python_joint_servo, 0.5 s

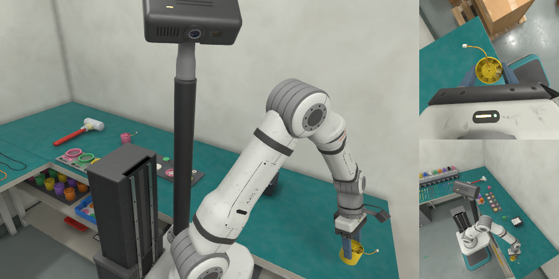R joints -50 23 117 -32 39 99, 427 323 159, 33 -14 -94, -39 -92 0, 55. Torso joints 499. Base. Camera 223 -371 807, -35 80 -48, 90 43 7
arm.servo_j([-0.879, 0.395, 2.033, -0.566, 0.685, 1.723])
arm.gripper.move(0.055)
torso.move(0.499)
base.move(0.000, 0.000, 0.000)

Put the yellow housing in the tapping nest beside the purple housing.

arm.servo_j([-0.880, 0.394, 2.034, -0.567, 0.685, 1.724])
arm.gripper.move(0.047)
base.move(-0.086, -0.003, 0.027)
